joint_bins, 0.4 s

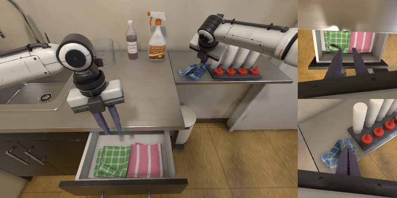R joints 96 23 -104 58 62 -67 -94, 749 -269 1021, 58 -30 -76, -61 -78 -15, 2. L joints 85 39 -81 112 94 -92 -95, 393 118 981, -8 -11 -99, 22 -97 9, 28. Torso joints 401. Base. Head 0 46. Camera 151 0 1371, 70 0 -72, 0 -100 0

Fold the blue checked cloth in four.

146 138 132 154 138 114 156 6 126 137 139 106 146 132 140 57 128 128 128 128 128 128
